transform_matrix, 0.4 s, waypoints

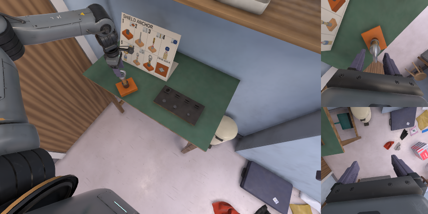R 449 -437 333, 1 1 -100, 1 -100 -1, 94. L 495 490 185, 0 0 -100, -88 -48 0, 52. Base. Head 33 66. Camera 210 33 770, 34 22 -91, 54 -84 0
right matrix: 1.000 0.014 0.013 0.449 0.014 -1.000 0.013 -0.437 0.013 -0.012 -1.000 0.333; gripper: 0.094
left matrix: 0.476 -0.880 -0.003 0.495 -0.880 -0.476 0.004 0.490 -0.005 0.001 -1.000 0.185; gripper: 0.052
base: 0.000 0.000 0.000
head: 0.576 1.149

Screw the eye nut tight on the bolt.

right matrix: 1.000 0.014 0.013 0.448 0.014 -1.000 0.013 -0.437 0.013 -0.012 -1.000 0.333
left matrix: 0.978 -0.207 -0.005 0.495 -0.207 -0.978 -0.001 0.490 -0.004 0.002 -1.000 0.185; gripper: 0.064
